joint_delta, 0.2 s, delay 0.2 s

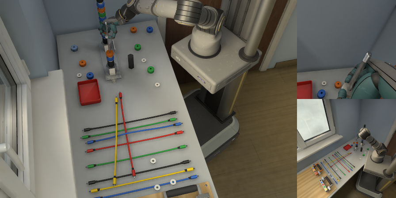R joints -25 46 -83 129 110 44 -49, 396 -291 250, 41 17 -90, 37 -93 0, 8, tips 15 24 90, 15 52 91, 5 37 57. Torso joints 576. Base. Camera 915 683 1344, -35 -45 -82, -79 61 0

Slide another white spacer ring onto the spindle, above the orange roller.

R606635670493748545358496t500503499i501497499m500500499 B500500500
